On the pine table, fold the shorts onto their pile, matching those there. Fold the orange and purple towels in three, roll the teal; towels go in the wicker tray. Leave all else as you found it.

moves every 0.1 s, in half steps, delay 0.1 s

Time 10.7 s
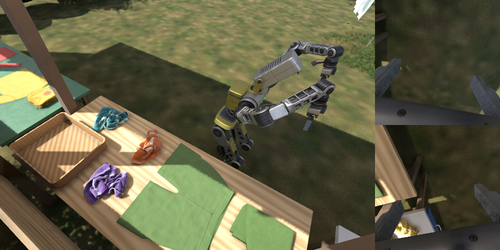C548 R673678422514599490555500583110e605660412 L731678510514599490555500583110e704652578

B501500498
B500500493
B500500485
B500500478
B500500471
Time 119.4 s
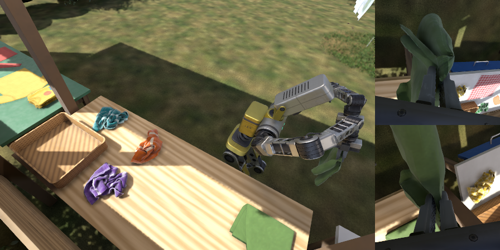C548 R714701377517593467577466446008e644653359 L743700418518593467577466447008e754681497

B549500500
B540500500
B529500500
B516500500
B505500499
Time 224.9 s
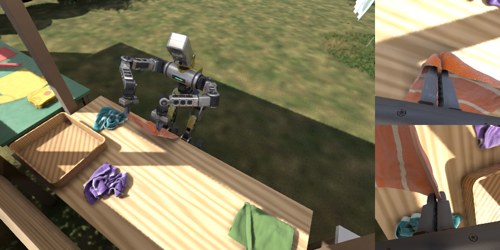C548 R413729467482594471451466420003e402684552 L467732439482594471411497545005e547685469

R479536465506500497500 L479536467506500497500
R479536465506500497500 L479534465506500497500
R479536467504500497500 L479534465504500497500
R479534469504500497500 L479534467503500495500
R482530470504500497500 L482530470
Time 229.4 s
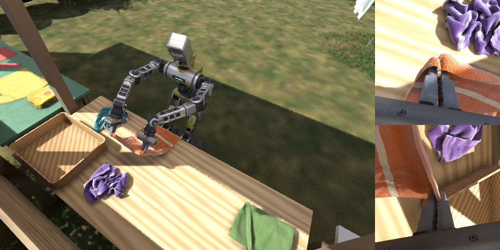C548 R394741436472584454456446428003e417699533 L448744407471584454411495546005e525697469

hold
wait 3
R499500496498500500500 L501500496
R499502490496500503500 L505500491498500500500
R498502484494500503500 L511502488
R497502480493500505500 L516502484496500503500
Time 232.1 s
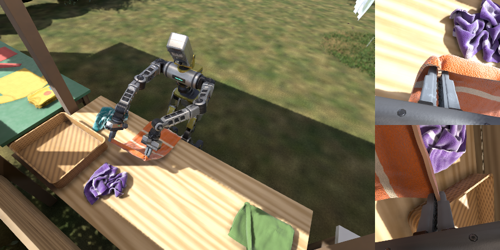C548 R395743427467577445460436434003e427704527 L454745400470582452412495547005e530699467

R514514528511500494500 L516514516511498492500
R517516532513502494500 L519518520513498490500
R521518533515502492500 L519520522515498490500
R523520535515502490500 L519520524517498490500
R523518535515500492500 L519520524517500490500
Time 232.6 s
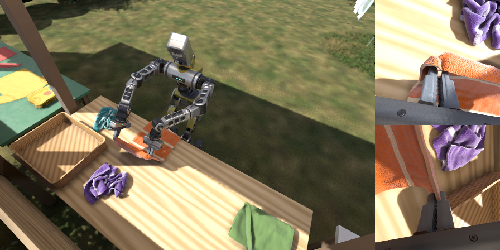C548 R401747434472585454456447428003e420702531 L458750406476589462411496545005e530700467

R521518533511500494500 L518520526515500490500e502496502
R522520531 L520520526511502492500
R521520531500502500500 L518520526509502493500
R518520530496500503500e465484527 L518520526509504493500
R516520530496500503500 L518520528507504493500
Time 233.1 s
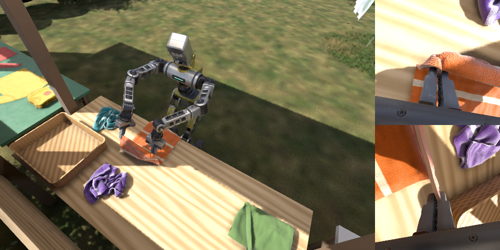C548 R407753442473586457455449426003e412699537 L462755413482594472412497547005e533700467

R518520530496500503500 L520520528507504493500
R518522530494500503500 L518520528507504493500
R516524530494500503500 L518522528507504495500
R516524530494500503500 L518522528507504495500
R516522528494500503500 L520522526507504493500
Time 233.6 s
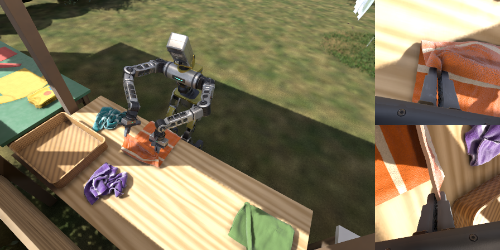C548 R411758449471583453457445429003e406697542 L467760419486596478413499550005e537701466

R514524528495500505500 L515522524507504493500
R514524526495500505500 L515522524507504495500e512500498
R516524526493500505500 L517522522505504495500
R515524524491500505500 L515522522503504495500
R513526524493500505500 L513524522505504495500
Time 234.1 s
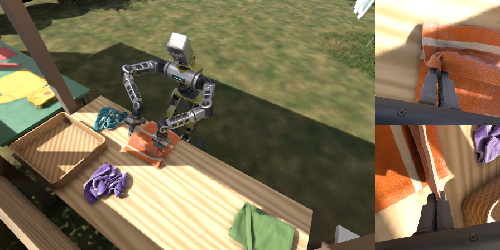C548 R415764456468579447459438433003e402697545 L471766426490598484415500553005e541702465

R513526524493500505500 L515524520506504497500
R513528524491500505500 L515524520506504497500
R515528524491502505500 L513524520503504495500
R513528522493502505500 L513526520503504495500
R513528522493500505500 L513526520506504497500
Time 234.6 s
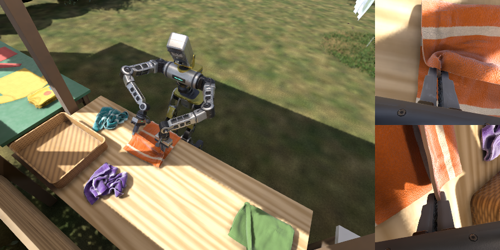C548 R419772463464572441462431438003e400701547 L475773432493599489418501557005e544705464

R513526520493500505500 L512524516506504497500
R511524519493500505500 L510522515503504495500
R508520513494500503500 L508518513
R505514509496500503500 L505512509502502498500
R503508506 L505506503
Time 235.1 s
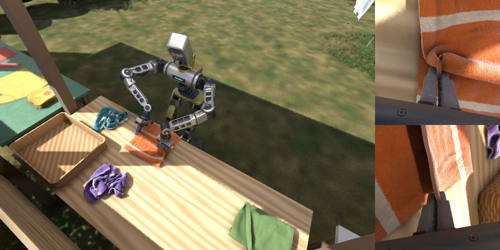C548 R422778467461568437465426442003e400705547 L477778436495600492419501559005e546707464

L502502500
R500500500498500500500
hold
hold
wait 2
R498496498 L493488493
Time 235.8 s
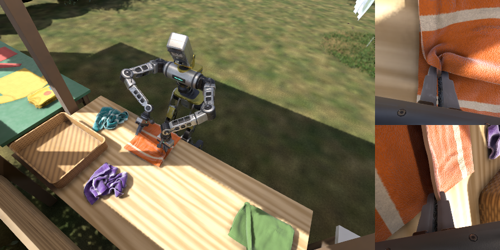C548 R422778467461567437465426443003e400706547 L477778436495600493419501559005e546707464

R495492495 L486474486e482484502
R493488493e502486500 L481462476498500500500
R493486491 L476458471
R494486489 L473458467498500502500
R495486491 L473462467
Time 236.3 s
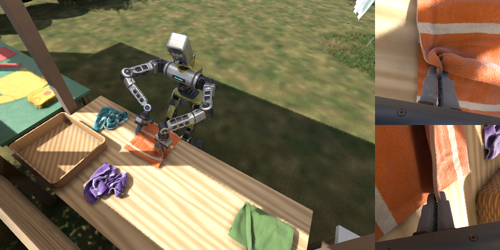C548 R421776465461567437465426443003e400703547 L473770431495600492419501559005e539704465

R495488493 L476468471496500503500
R495492493 L481476476
R495496495 L487484480496500501500
R497496496 L489488481496500501500
L494492487
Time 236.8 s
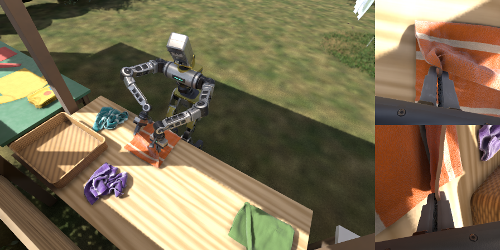C548 R420773463461567436465426443003e400702547 L467764425494599490420501559005e533703466

L499498490498500502500
R498504502 L503510495500500500500
R501508504 L508522499
R501514506 L512536502502498498500
R503516508 L517546506504498497500
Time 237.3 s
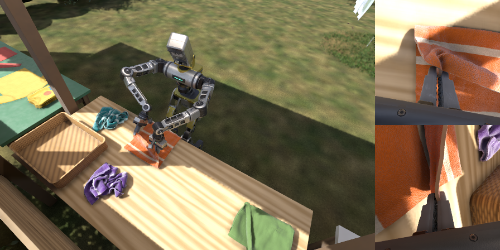C548 R420773463461567436465426443003e400703546 L467766423493599490420501560005e532705466

R503516510 L517546510504500497500
R504514512 L518538512505500495500e510512499
R504512512 L518532516e510504497
R504512512 L519528518504498497500
R503512510 L516522516504500497500
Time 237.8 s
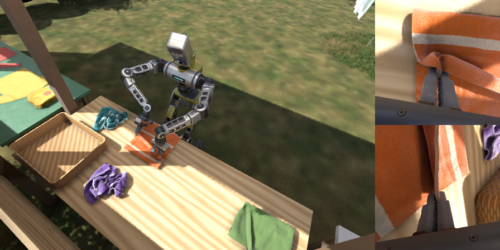C548 R421777465461567436465426443003e400705546 L471776427496600493420501560005e535708465

R501508508 L512514512504500497500
R501506506 L507508507
hold
L504502499
hold
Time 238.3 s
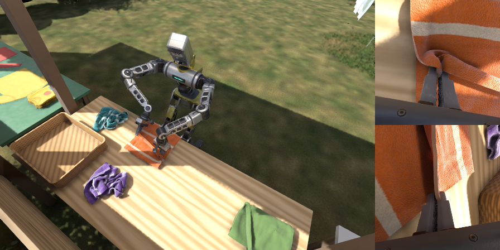C548 R422778466461567436465426443003e400705546 L472778429497600496420500560005e536709465

R498500502500500500510 L504502499500498500510
R501498504500500500506 L506500501500498500504
R501494504500500500510 L508500503500500498509
R503492504 L509498507
R503494504500500500511 L509498507500500500509
R505494503 L509498507
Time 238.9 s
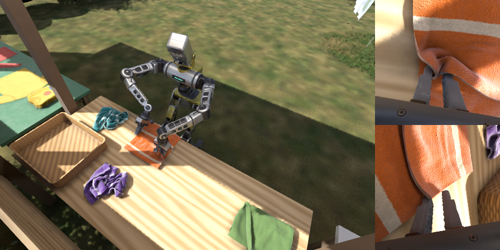C548 R422777467461567436465426443016e399705547 L474778429497600495420501560017e538708465

R505494503 L507500507
hold
hold
R498500500 L500500500
hold
R500500502 L502500502
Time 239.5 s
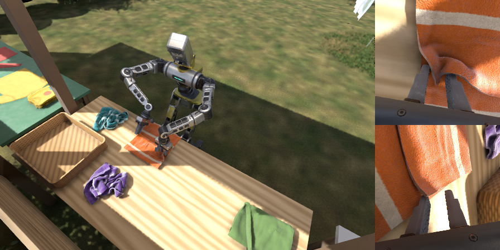C548 R423776468461567436465426443024e399704547 L475778431497600495419500559026e540708464

R503498506 L505500505500498500500
R506494511502500500503 L512498511500496500503
R511490519 L519496520498494502500
R514488526502500498500 L526494525498494502500
R516488530504500497500 L528492526498492502500
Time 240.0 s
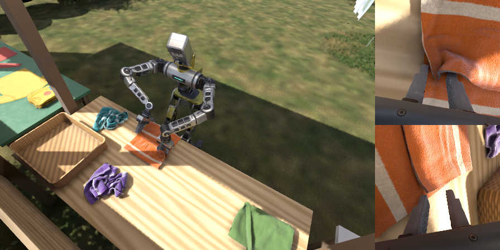C548 R425774472462568437464427442027e398703549 L479777434496600494417500556029e547706464

R514488528504500499503e497484506 L526492527498492502500
R511490523502500500500e502484502 L521496523498494502500
R508494515e500490502 L514498516498496500500
R503498508 L507498507
R500500502502500500500
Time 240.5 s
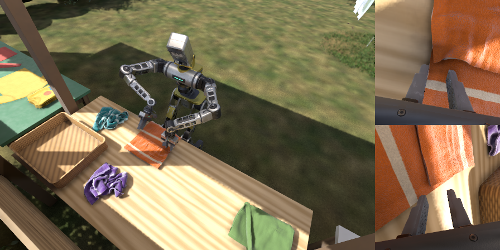C548 R427772477462569438464428441030e398700550 L484776439495600492415500552029e554705464

R500500500 L500500500
hold
R500498500
R500490500e500492500 L500490502e498484500
R500474500e500476500 L500474500e498468500
R500458500e500460500 L498458500e500456500
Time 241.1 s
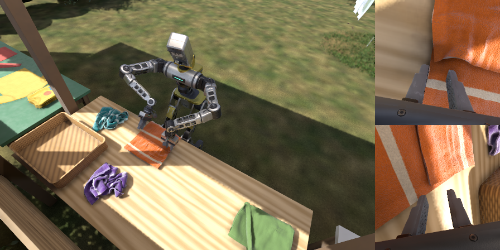C548 R427771477462570439464428440030e398699550 L484775439496600493415500552029e554704464

R500450500e500452502 L500450500e502452500
R500448500e498452502 L500448500e502454500
R500452500e500454502 L502450500e502456500
R500460500e500458500 L500460500e500460500
R502472500e502466498 L500472500e500462498
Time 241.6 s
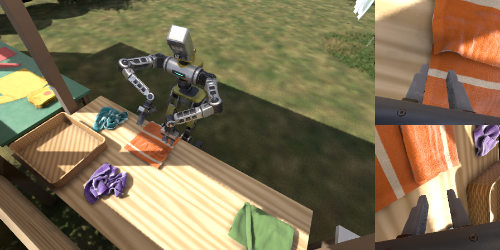C548 R427757477462570439464428440030e398685550 L484761440495600492415500552029e554689464

R500486500e501480496 L500486500e498476500
hold
hold
hold
hold
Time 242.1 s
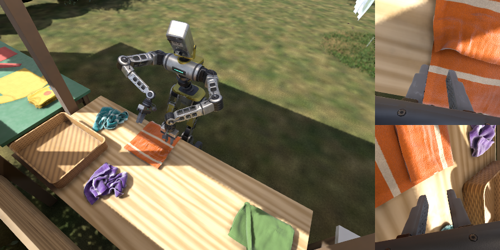C548 R427755477462570439464428440030e398682550 L484759440496600493415500552029e554686464

hold
R502502502500500498500
R509508505503498494500
R520518511506498487500
R531528518509496481500e500504500
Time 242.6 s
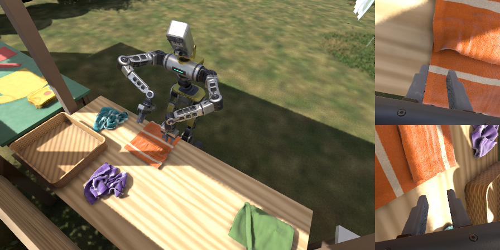C548 R429757478466573440461431439030e397683550 L484759440496600493415500552029e554686464

R544536524515494474500e500504500
R557540533518494467500e495510505
R568544541519494459500e493516507
R581540545520494453500e489514510
R594532552521496445500e491518509
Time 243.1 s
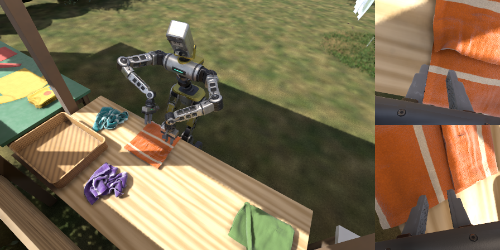C548 R445767487496587451446457427030e396686551 L484758440496600493415500552029e554686464

R605522556522498438500e489518512
R611506555523500432500e488516514
R614486553522504428500e486520516
R615466547520510423500e488522516
R608446538519516419500e488522516 Le498498500
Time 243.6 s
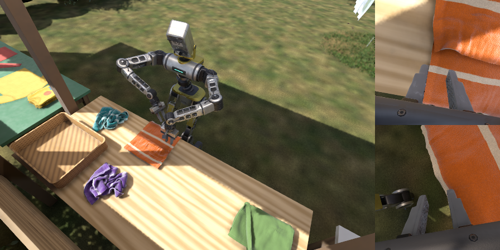C548 R472768500544583467434505425030e394690554 L484758440496600493415500552029e554686464

R596430523519522417500e486524518
R577414505517530417500e486528518
R555404488515536419500e489524520
R529404474515544421500e491526519
R502408459516550423500e489528522
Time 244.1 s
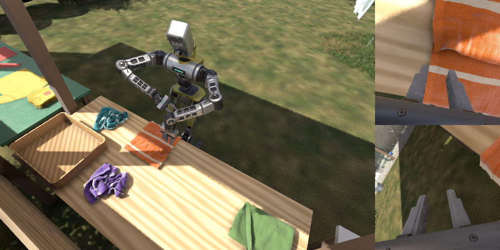C548 R493744501583533455446568451030e390697560 L484758440495600493415500552029e553686464

R477420449518556427500e491528519
R456436445521560432500e496534517
R438458446526564438500e496532515
R422482450529566446500e498528512
R412508462530566453500e499526510
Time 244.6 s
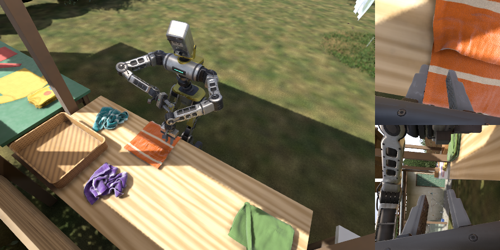C548 R482730489560503420477596487030e389703563 L484759440496600493415500552029e553686464

R406530475533566461500
R404548491536564469500
R408560507537560477500
R416566520536554485500
R423566531535550489500
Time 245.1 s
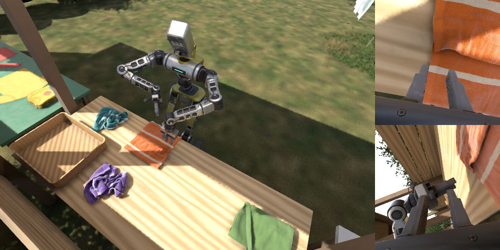C548 R455742487505524403512596524030e388711568 L484759440496600493415500552029e553686464

R433562542535544493500e501512506
R444556546532538496500e501508504
R454548545528532498500
R463542541526526500500
R473532536522520501500
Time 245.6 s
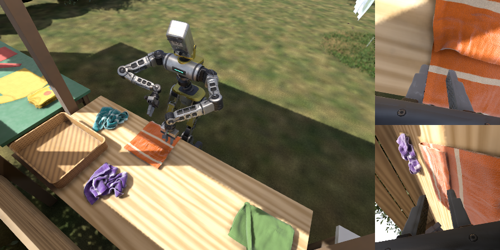C548 R441757498476550417527586544030e389714569 L484758440496600493415500552029e553686464

R480524529516514502500
R487514520510510501500
R493506511
hold
hold
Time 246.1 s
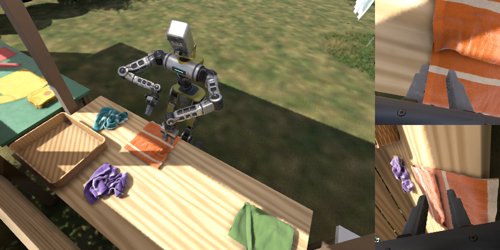C548 R438760503470557423530582549030e389715570 L484759440496600493415500552029e553686464

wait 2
L502500502501496504503
R502502500500500502503 L507500505501490506505
L512500511501484508500
R502502502500500500504 L514500514499478510503
R502502502 L516500516500476514500
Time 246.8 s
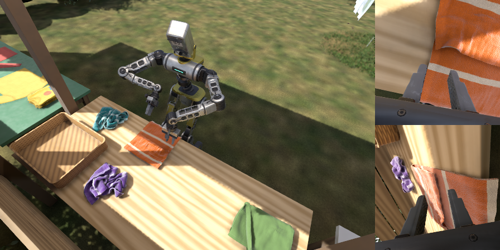C548 R438760503469557423530582549034e389715570 L486759441491599492411496545037e557686464

R504504501498500500500 L517500518500474514504
R504504501 L517500518500472514500
R503504504500500502504 L517500518500472514503
R505504503 L519500518502474514500
R505504503498500500500 L519500518502474514503
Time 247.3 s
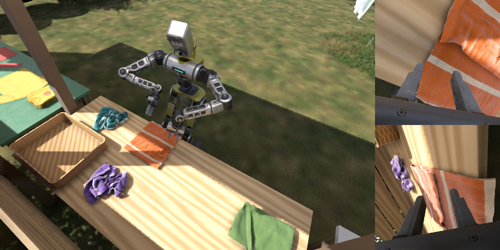C548 R439762504469556423529583548038e390717569 L491758446480597488403482519044e570687467

R504504501498500500500 L517500518500474514500
R505504503498500500504 L517502520500474514504
R505504503 L517502520500474514500
R505504505 L517502520500472514503
R505506503500500502500 L517500518500472514500
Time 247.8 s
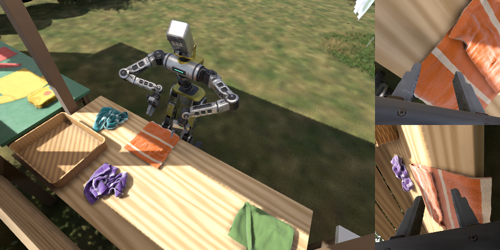C548 R441763505469555422529583547042e390719569 L495759451471594482405469495054e581689471

R505506503498500502505 L517500518502474516500
R503504504 L517500518500476518500
R505504505 L515502520501478520505
R505504505 L513502520501482524500
R505506505498500500505 L513504520502484526500
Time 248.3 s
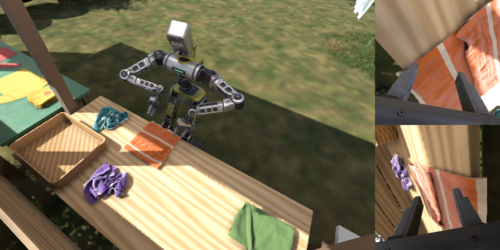C548 R442764506468554422528584546047e391720568 L500759456459588475415453475059e592693477

R505504503 L513506522502484526500
R505504503498500502503 L511506523501484524504
R505504505498500502500 L511508523499484524500
R505506505498500502503 L511510523500484526500
R505506505 L511512523502484526500
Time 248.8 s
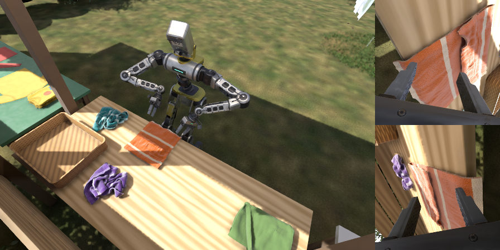C548 R443765507468552421527585545058e392722568 L503761462443576468433435463063e602697485

R505506507498500500500 L513514522502484526504
R505508507 L513514522502484526500
R507508507498500500505 L513516522502482526500
R507510509 L515518520500482526500
R508512511498500502504 L515520520500484526504
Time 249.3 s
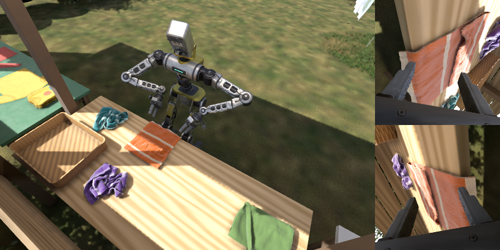C548 R444767509467551420527586544063e393724568 L506765468433563461455423454067e608699491

R510514511e509512493 L517522522497488523500
R512518512496500503503e509516495 L519526520495490519500
R513530518e512524502 L519534518490494516500
R513538522496500503500e514534514 L515542518488498512500
R511534521e513536520 L510538517489502508500
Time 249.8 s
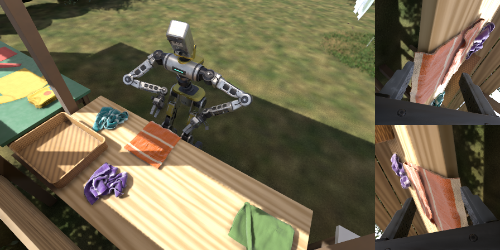C548 R448774513466548419525588541070e397731569 L511774474427547451474414456071e608703492

R508524515498500500500e509528521 L508526513493502505500
R503512510498500500500 L505514505496500503500
L502504502
hold
hold
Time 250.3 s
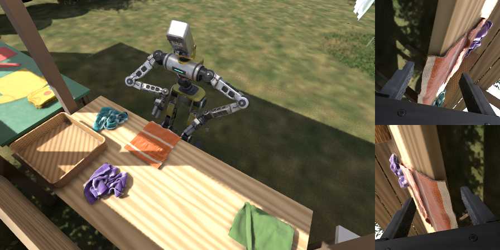C548 R449777516466546418524588540070e398735571 L512777476425543450476412459071e606706491

hold
R500500498
hold
R500500498
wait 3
R497502494 L494504497
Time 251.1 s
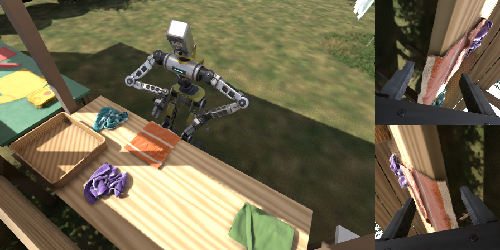C548 R449777515466547418524588540070e398735571 L512777476425544450476412459071e606706491

R494506487 L489508491
R491512479 L480510487
R490516473 L475512483
R489516467 L471514480e470516474
R487516465 L469516478
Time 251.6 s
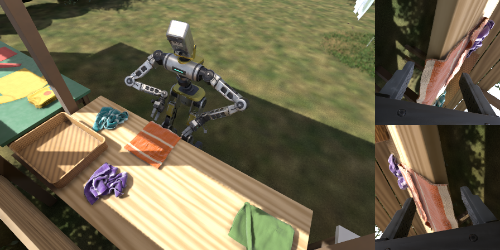C548 R446780509466546418524588540070e398734570 L507780472425544450476412459071e602709487

R487518467 L469516478
R490516469 L473516481
R493512477 L480512487
R494508485 L484508490
R497504492
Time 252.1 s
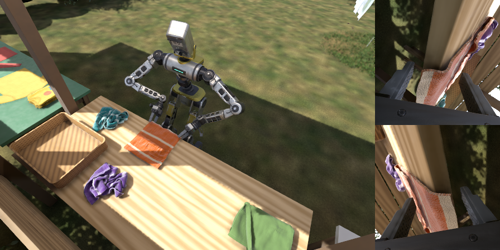C548 R444784502466547418524588540070e398733569 L501784468425544450476412459071e595713482

R499500496
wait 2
L500500500
hold
R500500500500500500495 L500500500500500500495
R500500502
R500498502500500500495 L500498502500500500495
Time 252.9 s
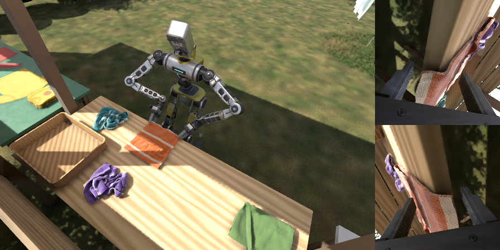C548 R444784502466547418524588540065e398733568 L500784467425544450476412459066e595713482

hold
R500498502500500500495 L502498502500500500495
L502498502
R502498502500500500495 L502498502500500500495
R502498502 L500498502
